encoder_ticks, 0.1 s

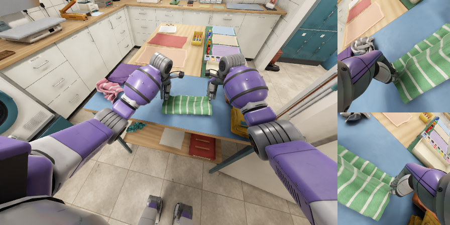R joints 69 10 -32 62 27 -87 15, 599 -111 49, -32 -4 -95, 94 13 -32, 0, tips 13 40 125, 21 49 125, 4 49 126, -13 47 122. L joints 59 13 -29 82 20 -98 33, 548 120 46, -32 -4 -95, -94 -13 32, 0, tips 14 -41 125, 21 -50 126, 3 -47 126, -13 -47 122. Torso joints 496. Base. Camera 121 16 501, 58 13 -80, 21 -98 0
2831,2158,1685,2757,2350,1053,2219,0,13,40,125,21,49,125,4,49,126,-13,47,122,2717,2193,1715,2976,2275,933,2426,0,14,-41,125,21,-50,126,3,-47,126,-13,-47,122,496,0,0,2048

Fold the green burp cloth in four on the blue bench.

2841,2148,1683,2723,2348,1072,2211,0,16,50,121,21,42,122,4,45,124,-13,47,122,2721,2190,1714,2955,2274,947,2420,0,17,-63,116,20,-36,120,5,-41,123,-13,-47,122,496,0,0,2048
